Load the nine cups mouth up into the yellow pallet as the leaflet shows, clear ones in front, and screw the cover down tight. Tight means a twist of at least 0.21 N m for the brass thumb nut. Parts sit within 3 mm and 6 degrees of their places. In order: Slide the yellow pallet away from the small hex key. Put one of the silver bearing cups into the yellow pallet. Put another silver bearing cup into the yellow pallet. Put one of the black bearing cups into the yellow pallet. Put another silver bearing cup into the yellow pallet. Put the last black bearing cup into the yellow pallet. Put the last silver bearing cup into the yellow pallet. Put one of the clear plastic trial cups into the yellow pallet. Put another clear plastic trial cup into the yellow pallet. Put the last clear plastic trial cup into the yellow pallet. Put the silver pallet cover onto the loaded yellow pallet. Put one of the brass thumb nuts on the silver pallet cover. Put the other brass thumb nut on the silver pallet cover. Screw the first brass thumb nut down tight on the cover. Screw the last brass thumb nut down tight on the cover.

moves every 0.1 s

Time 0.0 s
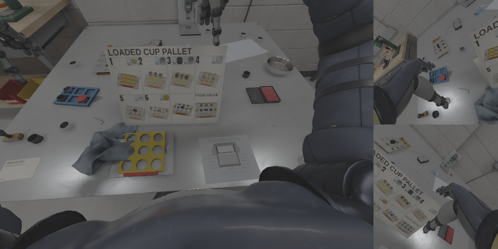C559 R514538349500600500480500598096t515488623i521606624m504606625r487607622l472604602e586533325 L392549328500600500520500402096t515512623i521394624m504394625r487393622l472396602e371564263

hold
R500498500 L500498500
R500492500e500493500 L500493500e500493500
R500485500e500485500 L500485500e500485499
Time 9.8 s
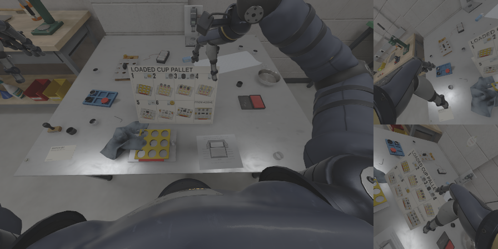C559 R514566349500600500448500585096t515488623i523606624m506606625r490540566l479539560e599553318 L392550328500600499520499402096t515512623i521394624m504394625r487393622l472396602e371564262

hold
hold
hold
hold
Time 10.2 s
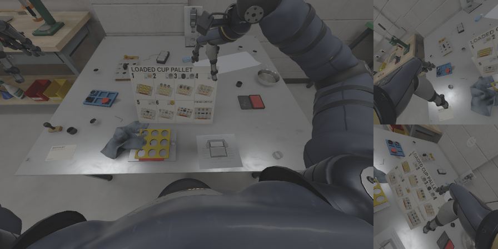C559 R514566349500600500448500585096t515488623i523606624m506606625r490540566l479539560e599553320 L392549328500600500520500402096t515512623i521394624m504394625r487393622l472396602e371564263

hold
R500500498t500501500i501498501m500499500
R497505496500497500500t500509501i500488501m500491500
R493512493500494500500t500512501i500486501m500488500
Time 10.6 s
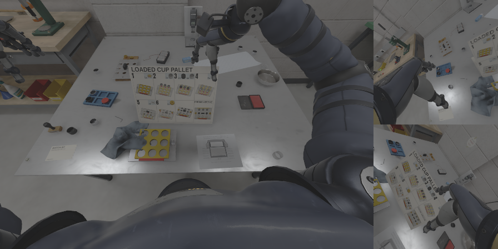C559 R513567348500600500446500584096t515490623i524601626m506604625r490540566l479539560e599554319 L392550328500600500520500402096t515512623i521394624m504394625r487393622l472396602e371564263

R487522488500490500500t500514501i500489500m500488500
R482531482500485500500t500510501i500490500m500488500
R479537478500482500500t500507500i500489500m500488500
R478539477500481500500t500505500i500491500m500488500
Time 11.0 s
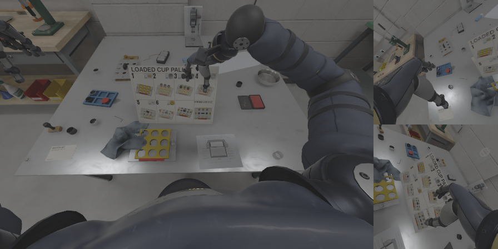C559 R506579341500600500431500572066t515505625i523585626m506587625r490540566l479539560e598561319 L392550328500600500520500402096t515512623i521394624m504394625r487393622l472396602e371564263

R477539476500481500500t500507500i500496500m500495500
R477539476500481501500t500503500i500498500m500497500
R477540476500480501500t500503500
R477540477500480500500t500503500
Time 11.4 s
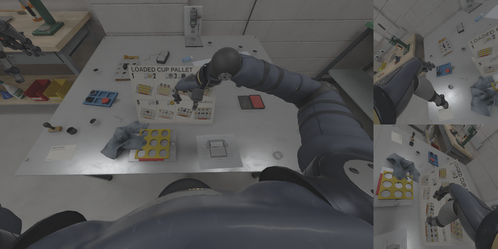C559 R498594332500600500415500553056t515510625i523580626m506581625r490540566l479539560e595571318 L392550328500600500520500402096t515512623i521394624m504394625r487393622l472396602e371564263

R477540477500481500500t500500499i500499500
R477540477500481500500t500506499i500496499m500496499r500500499l500500499
R478542477500481501500t500502500i501500500m501499500r500501500e487520498
R478543477500481501500i500501500
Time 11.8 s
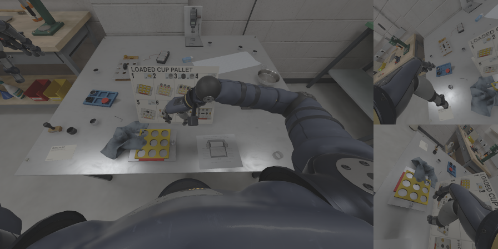C559 R488611322501600500403500526049t515514624i523578625m506579625r490540566l478539559e589580318 L392550328500600500520500402096t515512623i521394624m504394625r487393622l472396602e371564263

R480543479500482500500r500500501
R482540482500485500500i500501500m500501500l500500501
R488532488500490501500
R494522493500495501500
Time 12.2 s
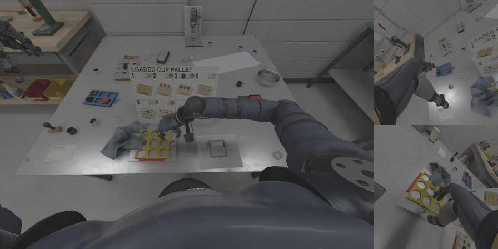C559 R480630313500600500400500500051t515514625i524580625m507580625r490540566l478539560e583588316 L392550328500600500520500402096t515512623i521394624m504394625r487393622l472396602e371564263

R499510497
R500503499
hold
hold
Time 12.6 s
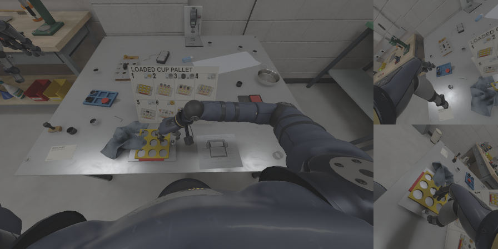C559 R479633313500600500400500499051t515514625i524580625m507580625r490540566l478539560e583589316 L392550328500600500520500402096t515512623i521394624m504394625r487393622l472396602e371564263

R500505501
R501510501
R501514500
R500517500
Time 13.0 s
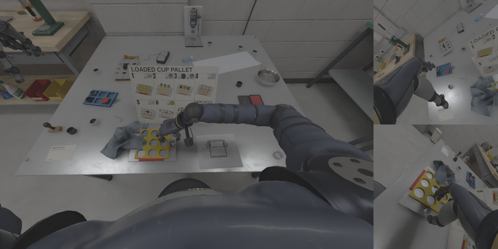C559 R479638313500600500400500499051t515514625i524580625m507580625r490540566l478539560e583591314 L392550328500600500520500402096t515512623i521394624m504394625r487393622l472396602e371564263

R500518500
R500517500
R500516500
R500513500
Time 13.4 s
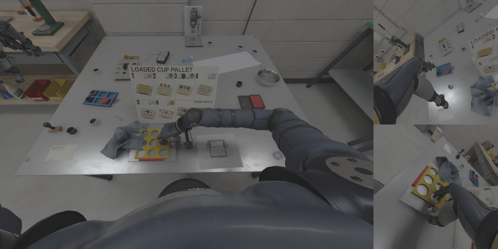C559 R479644313500600500400500499051t515514625i524580625m507580625r490540566l478539560e583594312 L392550328500600500520500402096t515512623i521394624m504394625r487393622l472396602e371564263

R502509500
R505506500
R507504500
R509504500
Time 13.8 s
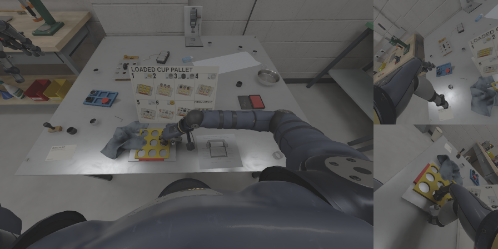C559 R481647313499600500400499499052t515514625i524581625m507581625r490540566l478539560e584594311 L392550328500600500520500402096t515512623i521394624m504394625r487393622l472396602e371564263

R510505500
R511506500i500497500
R514507500m499497500
R516507500i499493500
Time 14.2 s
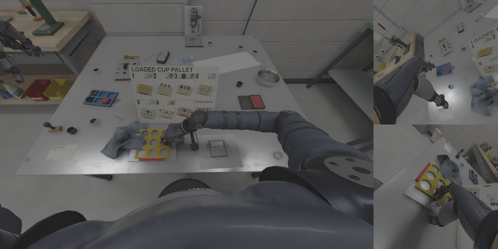C559 R484647313497600501400497499059t515514625i524588625m507588625r490540566l478539560e588594310 L393550328500600500520500402096t515512623i521394624m504394625r487393622l472396602e371564263

R519507500i499490500m499491500
R521507500i500486500m499487500
R523507500i500481500m499482500
R526507500i500476499m499477498 L504498501
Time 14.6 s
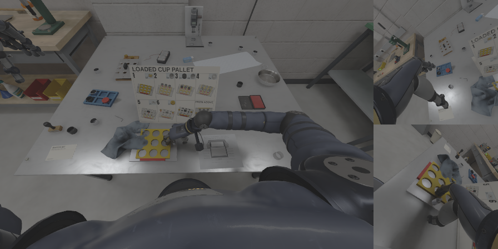C559 R488647313496600501400496499067t515514625i523596625m507596626r490540566l478539560e593592308 L393550328500600500520500402096t515512623i521394624m504394625r487393622l472396602e372564263

R528507500i500471499m499473497
R529507500i500467498m498469496
R529508500i500464497m498466495
R530508501i500462496m498464493
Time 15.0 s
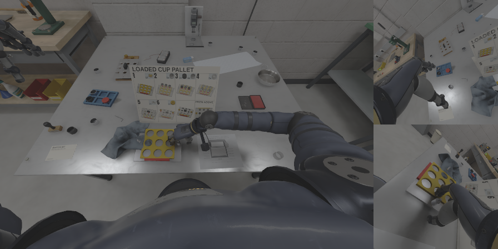C559 R494647313496600501400496499063t515514625i523592625m507592627r490540566l478539560e598590307 L393550328500600500520500402096t515512623i521394624m504394625r487393622l472396602e372564264

R530508501i499462495m498464492e516489495
R529508501i499463494m498466491
R528508501i499465493m498468490 L504499500
R528507501i499468493m498471490
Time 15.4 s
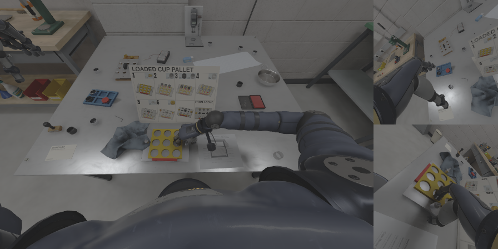C559 R499647313496600501400496499050t515514625i524579625m508579625r490540566l478539560e603587305 L393550328500600500520500402096t515512623i521394624m504394625r487393622l472396602e372564263

R528507501
R528506501
R528506501m497479492
R528506501i498476495
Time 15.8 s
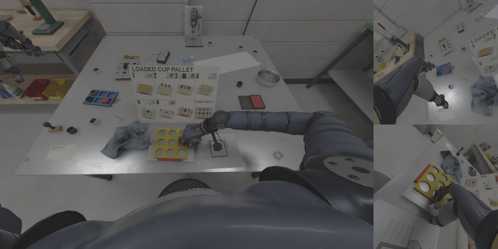C559 R505647313497600500400497499047t515514625i524576625m507575624r490540566l478539560e608584302 L393550328500600500520500402096t515512623i521394624m504394625r487393622l472396602e372564263

R527506501i498477495m497481493
R525506502i499478495
R517504502m498481493
R506501502i500483496m499487495
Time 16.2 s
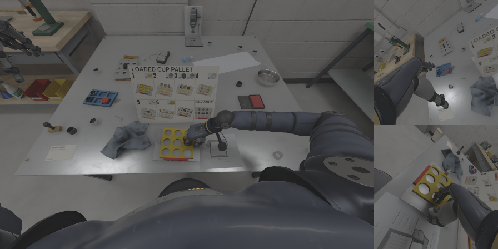C559 R509647313498600500400498499038t515514625i523566623m505566622r490540566l478539560e610582301 L392550328500600500520500402096t515512623i521394624m504394625r487393622l472396602e371564263

R497495502i500490498m499493497 L502499501
R494487501i500494499m499497498
R496476500i500499500m499501500 L500499499
R498468500i501512503m500508503
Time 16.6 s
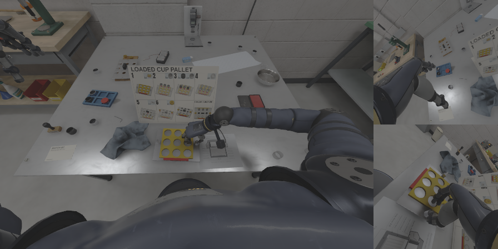C559 R507640313500600500400500499035t515512625i523561623m504565621r490540566l478539560e608582302 L392549328500600500520500402096t515512623i521394624m504394625r487393622l472396602e371564263

R499472500t500503500i501518503m502514504 L500500499
R499480500500500499500i500516502m502513503
R500490500
Ri500504500
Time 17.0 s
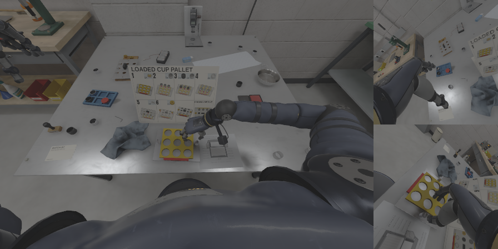C559 R507633313500600500400500499050t515514625i523579625m506579625r490540566l478539560e609578304 L392549328500600500520500402096t515512623i521394624m504394625r487393622l472396602e371564263

L501500501
Rm500501500
hold
Lr500502500
Li501500500m501500500r500520501l501508504
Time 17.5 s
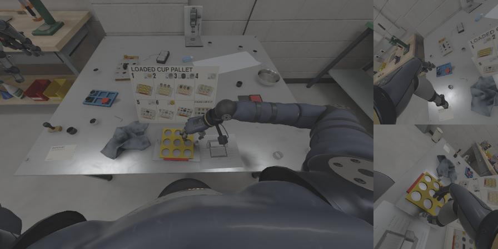C559 R507633313500600500400500499051t515514625i524580625m506580625r490540566l478539560e609578304 L392549328500600500520500402096t515512623i521394624m504394625r487395622l472396602e371564263

Li502500500r501551487l503537506
Li502500500m502500500r502562457l507561486
Lr502541448l506553460
Lr502514463l504526456
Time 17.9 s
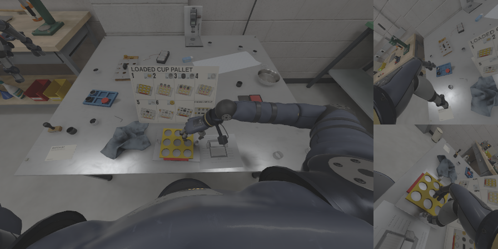C559 R506633313500600500400500499051t515514625i524580625m506580625r490540566l478539560e609578304 L392549328500600500520500402096t515512623i523394624m506394625r489460576l479461579e371564263

Lr501501487l500503474
Ll500500492
R500499500t500498500i500501500m500501500 Lt500496501i500507501m500504500r500500496l500499495
R501492500 L498505501500501500500t500488501i500515501m500512500e496499492
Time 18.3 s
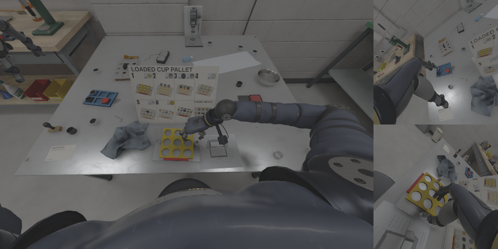C559 R506633313500600500400500499051t515514625i524580625m506580625r490540566l478539560e609578304 L392549328500600500520500402096t515511623i523397625m506395625r490460569l479461562e371564263

R502483501500501500500i500501500 L496513502500503500500i501514501m500512500e491499481
R506470503500502500500 L492525504500505500500t500487500i501511500m500512500e487499470
R509459505500503500500 L488535507501507500500t500488500i500511500m500512500e489504468
R512451507500505500500 L485542508501509500500t500488500i500504500m500512500
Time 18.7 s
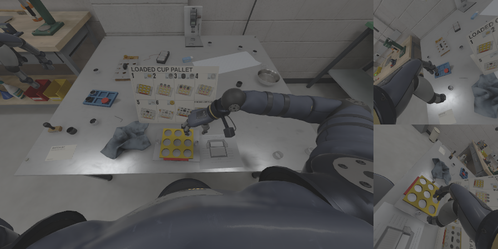C559 R509618315500600500400500503053t515513625i524581625m506581625r490540566l478539560e611573304 L388562331500600500512500401064t515493624i524416626m506413625r490460566l478461560e367565253

R514449509500506500500 L485546509500510500500t500494500i500504500m500505500
R515448509500506500500 L484548510500510500500t500499500i500501500e500519480
R516448509500505500500 L484547510500510500500t500493500i500506500m500503500r500499499l501500499e502520484
R515451509499505500500 L484548510500510500500t500498500i500502500m500502500r500499500l501500500
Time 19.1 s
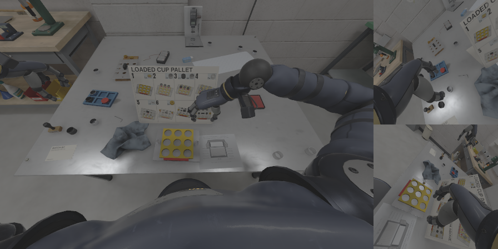C559 R516596319500600501401499511053t515512625i524581625m506581625r490540566l478539560e616562302 L381582335500600500496500400053t515486624i524420626m506418625r490460565l479461559e366572244

R514456508499505499500 L484548510501510500500t500492499i500504499m500505499r500500499l500500499
R510467506500504499500 L484548510501510500500t500502500i500499500m501500500r500500501l500501500
R506479504500503500500 L484547510500510500500i500498500m500499500
R503490502 L485548510500509500500l500500501
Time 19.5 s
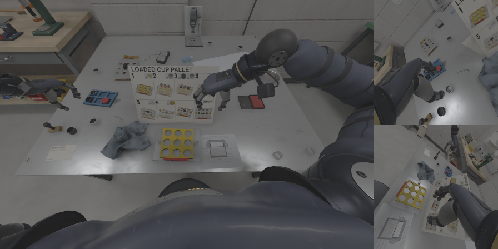C559 R519584321500600500401500516053t515512625i524581625m506581625r490540566l478539560e618556301 L375600339500600500483500401051t515486624i524420625m507419625r490460566l479461559e368579241

L485549510500509500500
L486549509500509500500
L487547508501509501500
R500500500 L489545507501507501500
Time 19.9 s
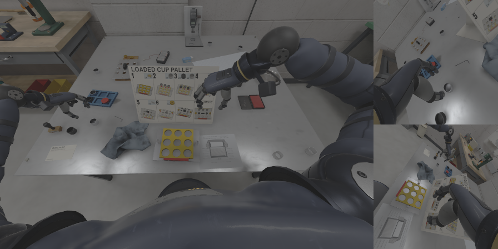C559 R520583321500600500401500517053t515512625i524581625m506581625r490540566l478539560e618556301 L369623343500600500468500405054t515487624i524419625m506418625r490460566l478461560e372586243

L491540506500505500500
L495530503500503500500
L498518501
L499509500
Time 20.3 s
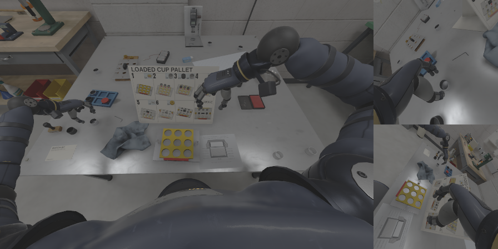C559 R520583321500600500401500517053t515512625i524581625m506581625r490540566l478539560e618556301 L367635344500600500465500406054t515487624i524419625m506418625r490460566l478461560e375590246

hold
hold
L500499500500501500500
L500499500
hold
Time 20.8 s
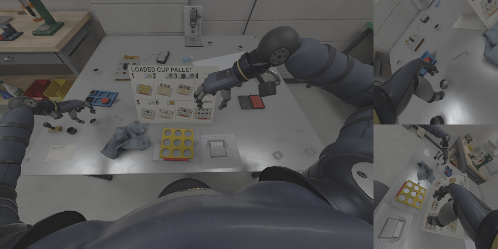C559 R520583321500600500401500517053t515512625i524581625m506581625r490540566l478539560e618556301 L366635344500600500464500407054t515487624i524419625m506418625r490460566l478461560e375590246

L500501500
L500506500
L500512500
L500518500
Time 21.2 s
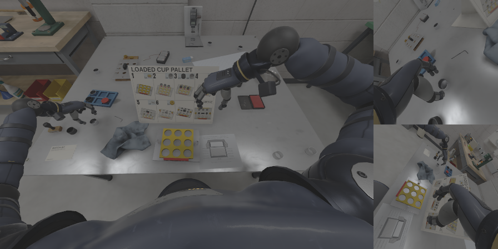C559 R520583321500600500401500517053t515512625i524581625m506581625r490540566l478539560e618556301 L366638344500600500464500407054t515487624i524419625m506418625r490460566l478461560e376591247

L500521500
L500519499
L500515499
L500509500
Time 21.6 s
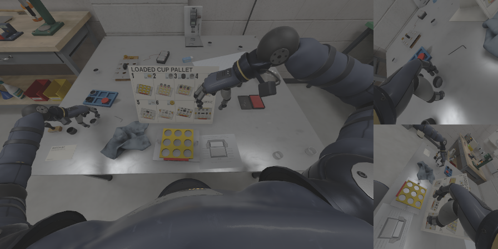C559 R520583321500600500401500517053t515512625i524581625m506581625r490540566l478539560e618556301 L366646344500600500464500407054t515487624i524419625m506418625r490460566l478461560e378594247

hold
hold
Lt500495500i500504500m500504500
Lt500494500i500505500m500505500
Li500505500m500505500
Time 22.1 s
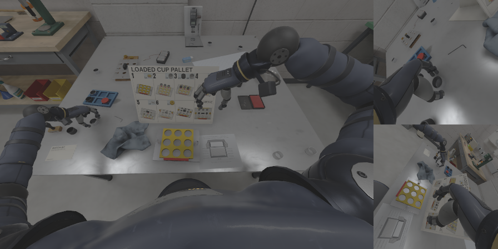C559 R520583321500600500401500517053t515512625i524581625m506581625r490540566l478539560e618556301 L366646344500600500464500407050t515485624i524421625m506420625r490460566l478461560e378594247

Lt500496500i500505500m500505500
Lt500496500i500505500m500505500
Li500505500m500505500
Lt500496500i500505500m500505500
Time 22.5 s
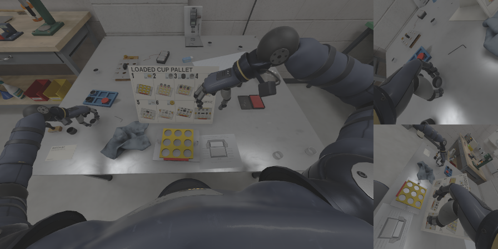C559 R520583321500600500401500517053t515512625i524581625m506581625r490540566l478539560e618556301 L366646344500600500464500407036t515479624i524428625m506428625r490460566l478461560e378594247

Lt500496500i500505500m500505500
Lt500501500i500501500m500502500
Lt500496499i500502499r500500499l500500499
Lt500495499r500500497l501500497
Lt500493499m500502499
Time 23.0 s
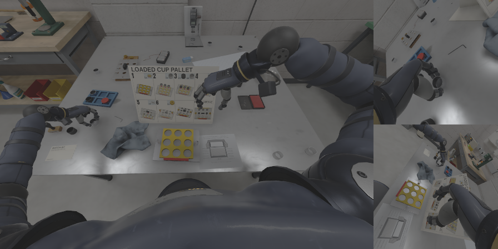C559 R520583321500600500401500517053t515512625i524581625m506581625r490540566l478539560e618556301 L366646344500600500464500407034t515479624i524430625m506430626r490460566l478461559e378594247

Lt500495499i499503500r500500497l501500497
Lr500500497
Ll500499498
L500498500r500499498
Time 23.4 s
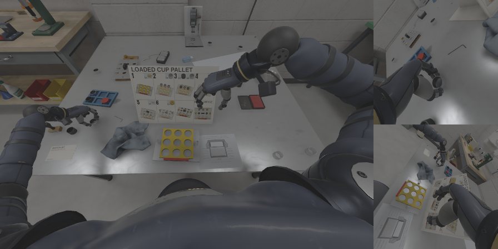C559 R520583321500600500401500517053t515512625i524581625m506581625r490540566l478539560e618556301 L366646344500600500464500407033t515478624i524430626m506430625r490460562l479460556e378594247

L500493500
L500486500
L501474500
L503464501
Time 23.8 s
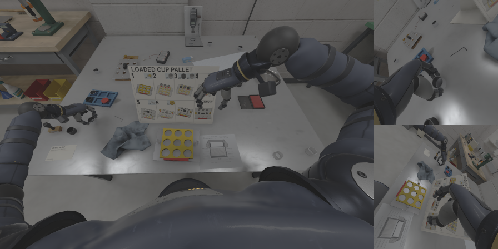C559 R520583321500600500401500517053t515512625i524581625m506581625r490540566l478539560e618556301 L366642344500600500464500407033t515478624i524430626m506430625r490459561l479460555e377592247

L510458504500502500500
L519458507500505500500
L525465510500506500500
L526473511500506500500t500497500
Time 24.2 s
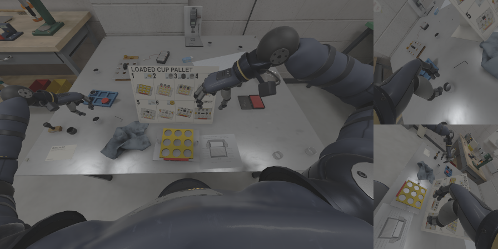C559 R520583321500600500401500517053t515512625i524581625m506581625r490540566l478539560e618556301 L372625346500600500460500408028t515475624i523433625m506432625r490459561l479460555e375588249

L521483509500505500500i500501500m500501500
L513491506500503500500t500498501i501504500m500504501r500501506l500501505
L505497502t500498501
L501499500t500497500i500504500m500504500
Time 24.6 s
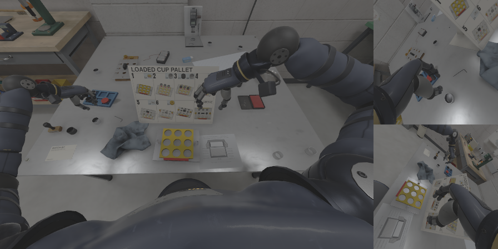C559 R520583321500600500401500517053t515512625i524581625m506581625r490540566l478539560e618556301 L379619350499600500455500411023t515473624i524435625m506434625r491460564l479461558e375587253

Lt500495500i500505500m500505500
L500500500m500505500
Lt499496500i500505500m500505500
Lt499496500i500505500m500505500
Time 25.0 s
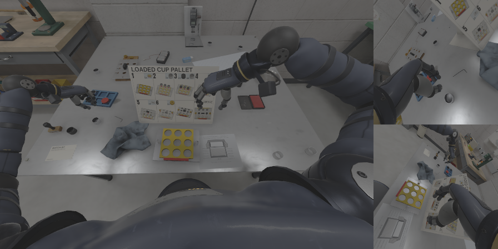C559 R520583321500600500401500517053t515512625i524581625m506581625r490540566l478539560e618556301 L379619350500600500455500411012t515468624i524441625m506441625r491460566l479461560e375587253

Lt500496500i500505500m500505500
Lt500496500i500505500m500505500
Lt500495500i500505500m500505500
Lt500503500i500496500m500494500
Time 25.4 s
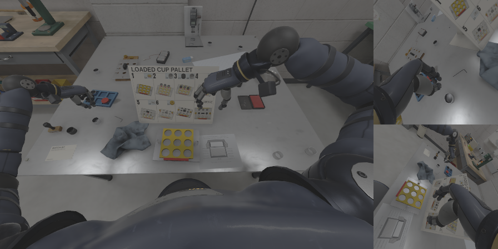C559 R520583321500600500401500517053t515512625i524581625m506581625r490540566l478539560e618556301 L379619350500600500455500411002t515463624i524447626m506446626r491460566l479461560e375587253

L496503498500499500500t500513500i500484500m500485500
L491508497500497500500t500522500i501474501m500476500
L484515494500495500500t500521500i499482500
L479522493500494500500i499486500m500486500
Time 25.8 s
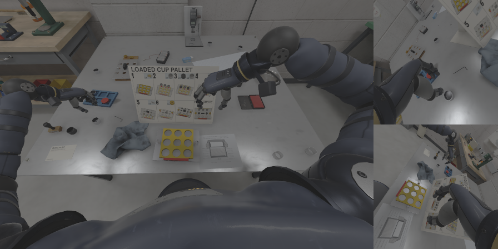C559 R520583321500600500401500517053t515512625i524581625m506581625r490540566l478539560e618556301 L376622348500600500458500409041t515481625i524425626m506425626r491460566l479461560e375588251

L480527493500495500500i499494499
L484529494500496500500
L491524497500497500500
L496516499i500499500
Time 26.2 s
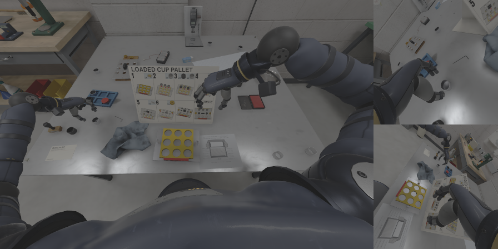C559 R520583321500600500401500517053t515512625i524581625m506581625r490540566l478539560e618556301 L369633346500600500464500407054t515487624i523419625m506418626r491460566l479461560e376591248

L499507500
hold
hold
L500506500
